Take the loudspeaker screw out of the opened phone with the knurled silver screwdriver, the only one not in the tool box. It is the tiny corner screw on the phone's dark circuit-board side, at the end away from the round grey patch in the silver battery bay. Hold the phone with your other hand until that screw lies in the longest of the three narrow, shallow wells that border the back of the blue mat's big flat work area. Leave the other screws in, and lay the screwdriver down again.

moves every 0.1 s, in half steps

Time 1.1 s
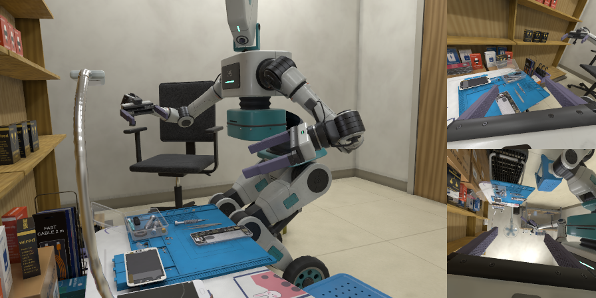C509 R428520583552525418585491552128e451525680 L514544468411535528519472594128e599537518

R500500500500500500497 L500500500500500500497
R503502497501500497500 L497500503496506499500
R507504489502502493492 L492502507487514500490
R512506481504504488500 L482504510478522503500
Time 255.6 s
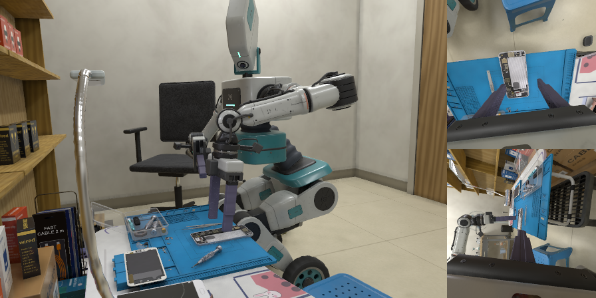C509 R481568531513535407495594535000e464567665 L494583456488599495540500408087e575501470

L485498450497470503466
L482498443495466504500
L482498441496464506466
L484500440498464505500
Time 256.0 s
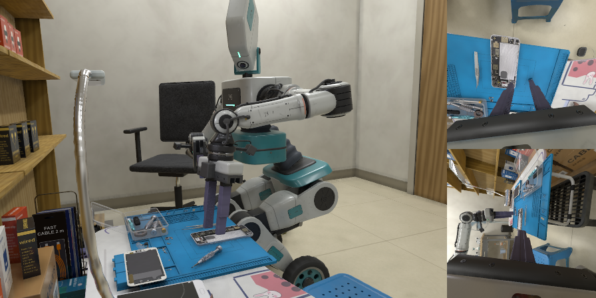C509 R481568531513535407495594535000e464567665 L491583444487599490561500421039e572506469

L482500443497464503489
L484502446495468504500
L488504451495474504500
L491514463496484501500
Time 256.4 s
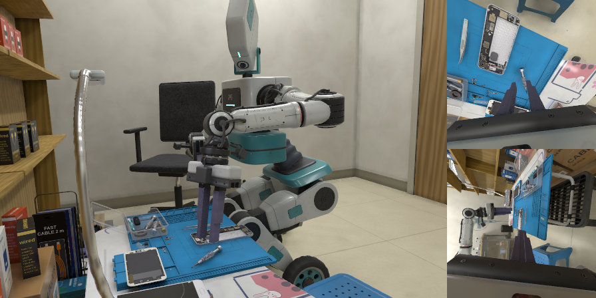C509 R481568531513535407495594535000e464567665 L487583432487598485578500438028e566512468

L493524475
L497518486
L501506496
hold
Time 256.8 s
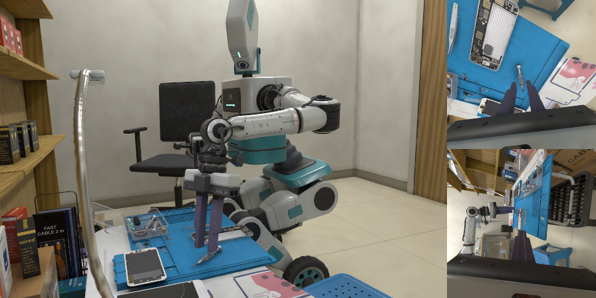C509 R481568531513535407495594535000e464567665 L487586429488598484580500440028e564515468

hold
hold
L500516500504500499500
L500532500505500496500
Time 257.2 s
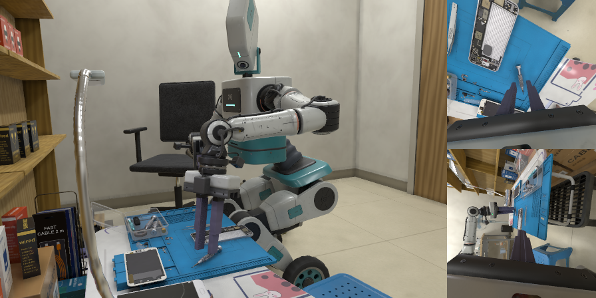C509 R481568531513535407495594535000e464567665 L487589429489598485580500440028e564516468

L501534502505500496500
L500522500
L500512500
hold
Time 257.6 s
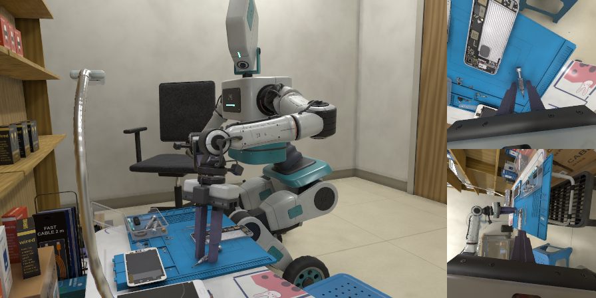C509 R481568531513535407495594535000e464567665 L487593429490599487580500440028e562518468

hold
L500500500500500500472
hold
hold
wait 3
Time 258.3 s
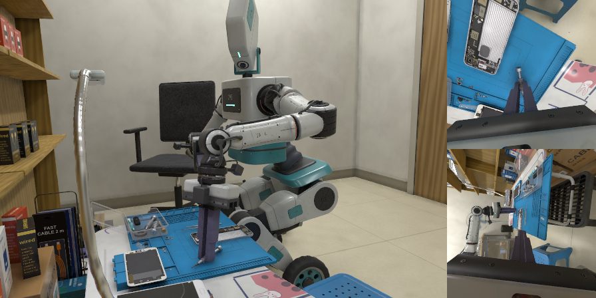C509 R481568531513535407495594535000e464567665 L487593429490599487580500440009e562518468

hold
hold
L500488500
L500476500
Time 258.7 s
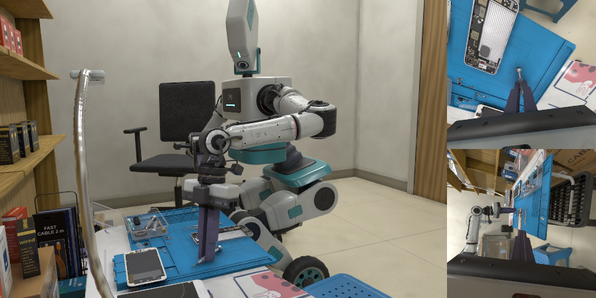C509 R481568531513535407495594535000e464567665 L487592429490599487580500440009e562518468

L500470500
L500476500
L500486500
hold
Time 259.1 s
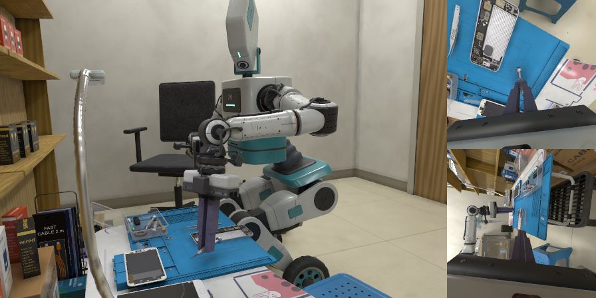C509 R481568531513535407495594535000e464567665 L487587429490599487580500440009e563517468

L500500500
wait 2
L499500503500506500500
L496498508500516500500
L494498515500526500500
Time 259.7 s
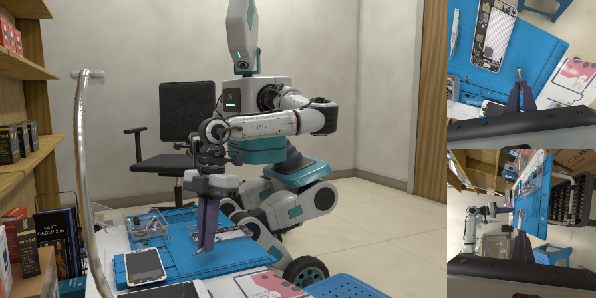C509 R481568531513535407495594535000e464567665 L486587430489599487576500435009e563516468

L494498519500532500500
L494498521500536500500
L494498521500538500500
L493498522501536502500
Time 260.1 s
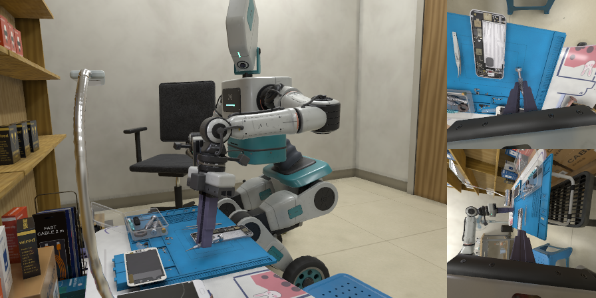C509 R481568531513535407495594535000e464567665 L485586434486599490557500418009e564515468

L492498520501536502500
L494496521502538499500
L494496521500538500500
L493498522500536500500
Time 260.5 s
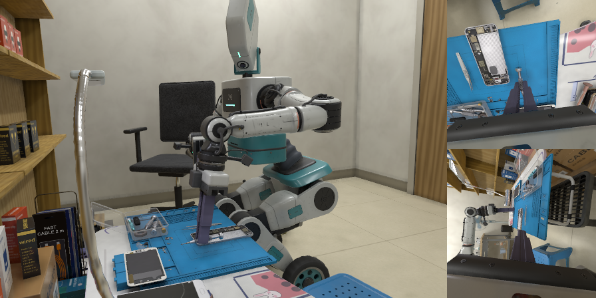C509 R481568531513535407495594535000e464567665 L484586439483598495531501405009e565514468

L494498521500536500500
L493498522500538500500
L494496521500538500500
L494498521500536500500e497496499
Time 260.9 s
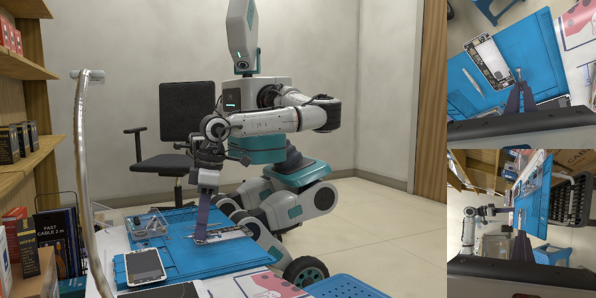C509 R481568531513535407495594535000e464567665 L482585443483599500503500400009e565515468

L494498521500536500500
L494498521500538500500
L495498523500538500500
L494498521500536500500
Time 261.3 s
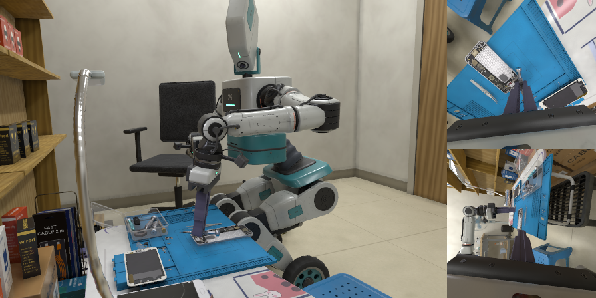C509 R481568531513535407495594535000e464567665 L481585448483598504475500403009e564515468

L494498521500536500500
L494498521502538499500
L495496523500538500500
L494498521500536500500
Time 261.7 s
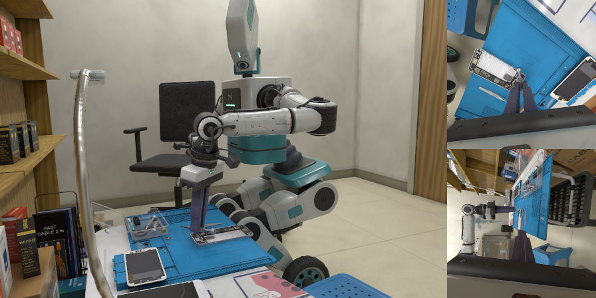C509 R481568531513535407495594535000e464567665 L480584453485598509448500414009e562516468

L496498520500536500500
L496498520500536500500
L496498520500538500500
L494498521500538500500
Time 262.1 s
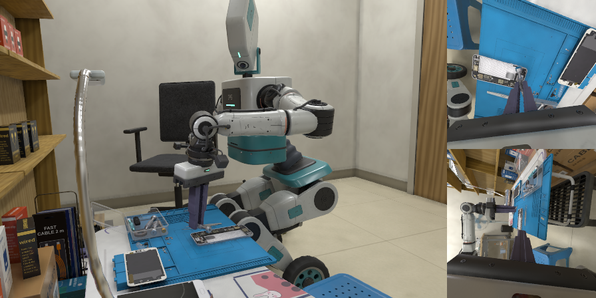C509 R481568531513535407495594535000e464567665 L479584457488598513426500432009e560518467

L496498520500536500500
L496498520500536500500
L496500520500538500500
L496502520500538500500
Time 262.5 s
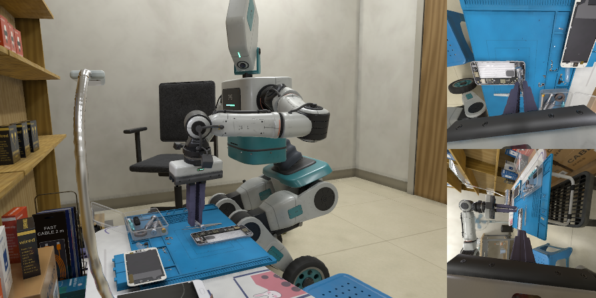C509 R481568531513535407495594535000e464567665 L478584462493599516410500456009e556520468

L496500520500536500500
L496500520502536499500
L496500518500538500500
L496500518500538500500
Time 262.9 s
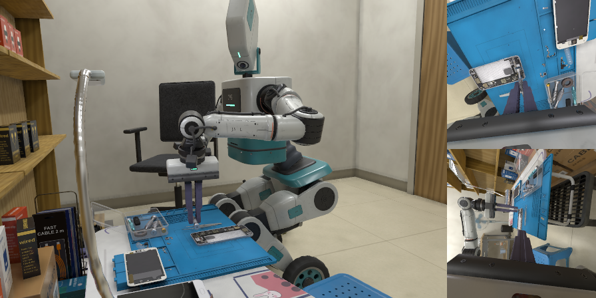C509 R481568531513535407495594535000e464567665 L477584466497598517401500483009e553523468

L496500520500536500500
L496500520501536502500
L496500520500538500500
L496500518500538500500
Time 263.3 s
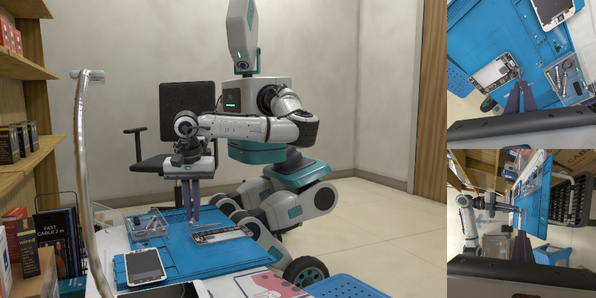C509 R481568531513535407495594535000e464567665 L476584470502598517401500511009e549524468

L496500518500536500500
L496498518500536500500e481498500
L496498520500536500500
L496500520500536500500
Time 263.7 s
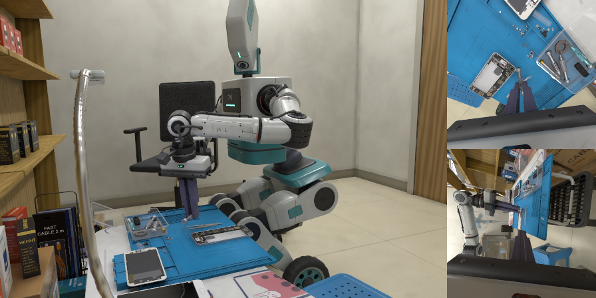C509 R481568531513535407495594535000e464567665 L476584474507598516408500539009e546525468

L496502518500538500500
L495500516500538500500
L496500518500536500500
L496500518500536500500
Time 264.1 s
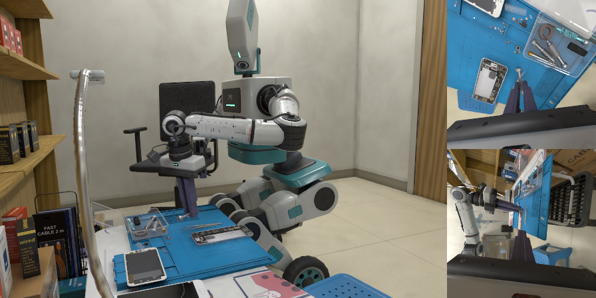C509 R481568531513535407495594535000e464567665 L475584478511598513422500563009e542526469

L496500518502538499500
L496500518502538499500
L495500516500536500500
L496500518500536500500
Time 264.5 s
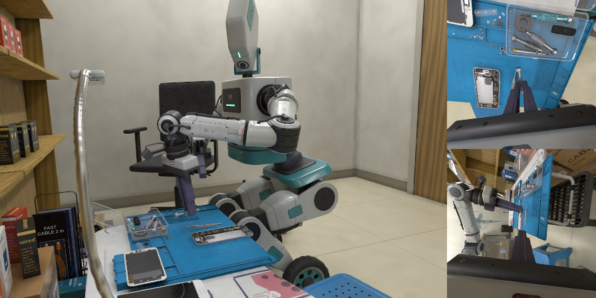C509 R481568531513535407495594535000e464567665 L474584482515598510443500582009e538527470

L496500518501536502500e487492500
L497508516501532502500e491488499
L496518512500526500500e494496500
L498530507500516500500
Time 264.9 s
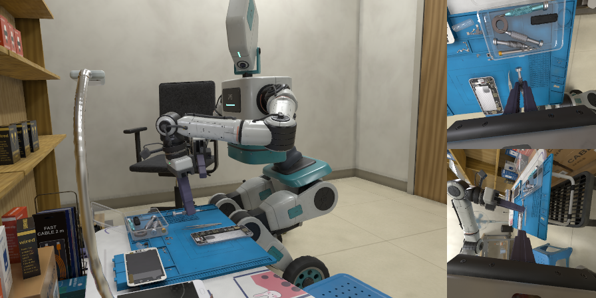C509 R481568531513535407495594535000e464567665 L473586486516598506465500594009e536526470

L499538503
R500498500 L500534500
L500522500
L500510500
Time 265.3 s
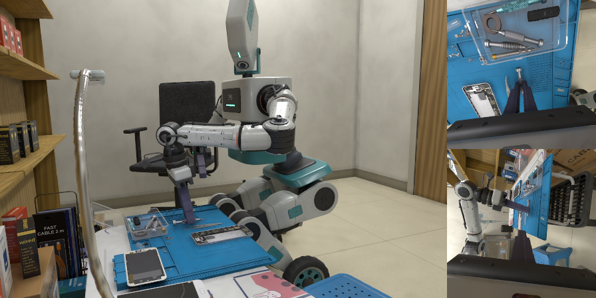C509 R481568531513535407495594535000e464567665 L473592486516598506467500595009e536528471

hold
hold
hold
L500500500500500500517
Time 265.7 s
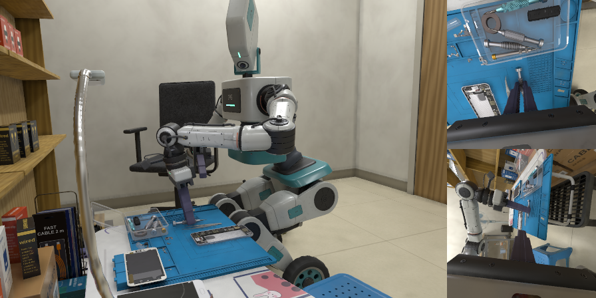C509 R481568531513535407495594535000e464567665 L473593486516598506467500595009e536529471

hold
hold
hold
hold
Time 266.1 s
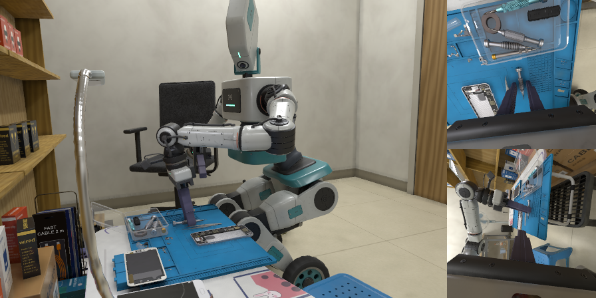C509 R481568531513535407495594535000e464567665 L473593486516598506467500595026e536529471

hold
L500492500500500500492
L499476498
L499460498499500503513
L503448497498500507500
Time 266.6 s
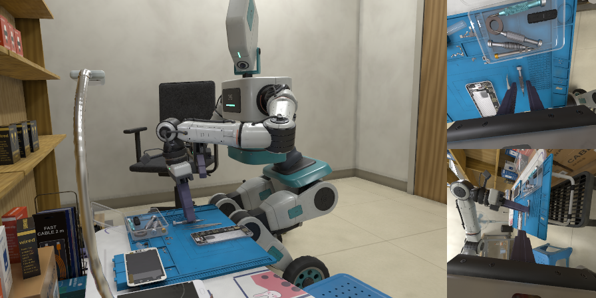C509 R481568531513535407495594535000e464567665 L473588486515599506467500594022e536527470

L509440495496500512538
L513432494493500517500
L513438495493500517535
L511454496496500514500
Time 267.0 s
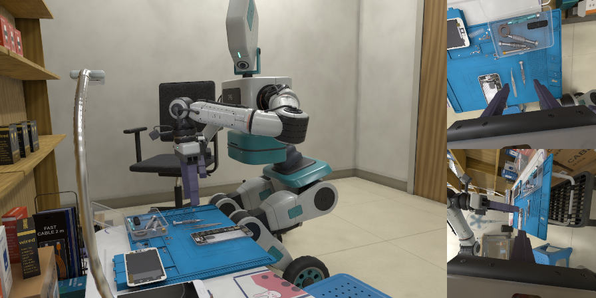C509 R481568531513535407495594535000e464567665 L475574485504600501467500595070e544521468

L506472498499500509500
L502488499
hold
hold
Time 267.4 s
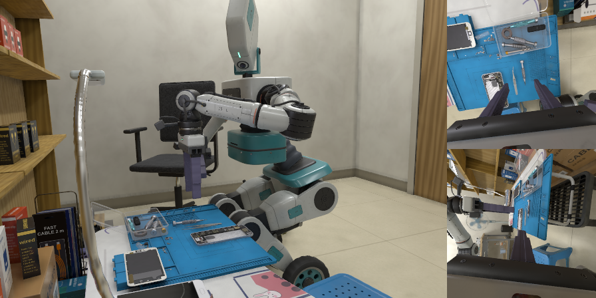C509 R481568531513535407495594535000e464567665 L476571484500600500467500595070e547519467

R500500500500500500540 L500500500
R500500500500500500540
R500500500500500500540
R500500500500500500540
R500500500500500500540
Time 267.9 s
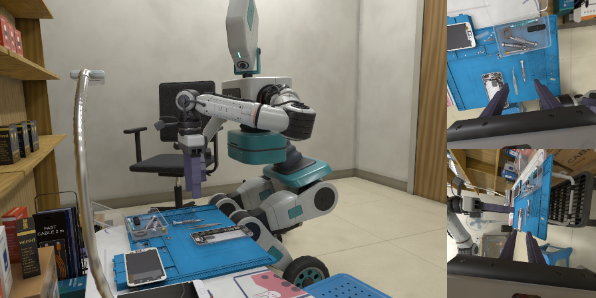C509 R481568531513535407495594535036e464567665 L476570484500600500467500595070e547519467

R500500500500500500540
R500500500500500500526
hold
hold
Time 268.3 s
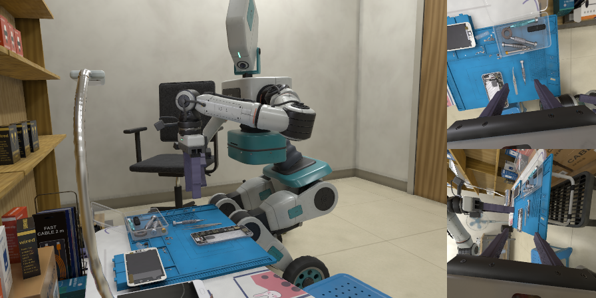C509 R481568531513535407495594535070e464567665 L476570484500600500467500595070e547519467

hold
hold
hold
hold
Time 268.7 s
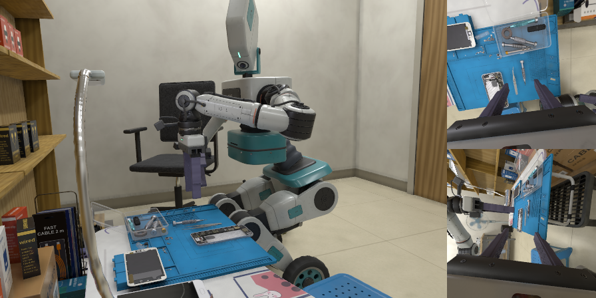C509 R481568531513535407495594535070e464567665 L476570484500600500467500595070e547519467

hold
hold
hold
hold
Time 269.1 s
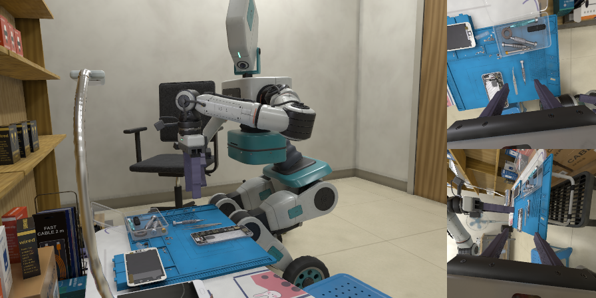C509 R481568531513535407495594535070e464567665 L476571484500600500467500595070e547519467

done
